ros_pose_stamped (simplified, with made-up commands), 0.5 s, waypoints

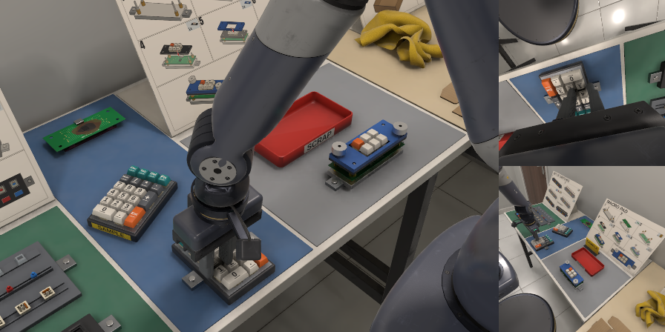R 400 146 848, 11 -2 -99, 12 99 -1, 24. Base. Camera 28 508 1477, 49 -57 -66, -76 -65 0
pose: {position: {x: 0.3997, y: 0.1462, z: 0.8481}, orientation: {x: 0.062, y: 0.996, z: -0.007, w: 0.057}}
gripper: {position: 0.0240}
base: {forward: 0.0000, left: 0.0000, turn_left: 0.000}

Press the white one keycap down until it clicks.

pose: {position: {x: 0.4008, y: 0.1462, z: 0.8551}, orientation: {x: 0.063, y: 0.998, z: 0.006, w: 0.030}}
gripper: {position: 0.0241}
base: {forward: 0.0000, left: -0.0002, turn_left: 0.000}
